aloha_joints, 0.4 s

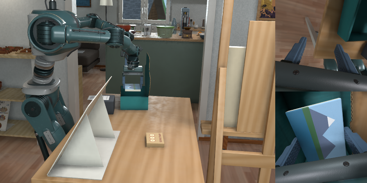R joints 88 -6 -111 69 -84 69 -17, 449 90 106, 0 0 -100, -100 -2 0, 89. L joints 102 71 -118 104 104 -67 20, 416 328 164, -3 -25 -97, -12 -96 26, 60. Torso joints 443. Base. Camera 414 -1687 590, 4 96 -28, 100 -3 2
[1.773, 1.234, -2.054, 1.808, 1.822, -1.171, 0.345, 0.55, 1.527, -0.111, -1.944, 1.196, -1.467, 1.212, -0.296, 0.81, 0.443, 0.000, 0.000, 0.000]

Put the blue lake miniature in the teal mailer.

[1.773, 1.234, -2.054, 1.808, 1.822, -1.170, 0.345, 0.55, 1.386, -0.161, -2.007, 1.048, -1.524, 1.129, -0.363, 0.77, 0.443, 0.000, 0.000, 0.000]
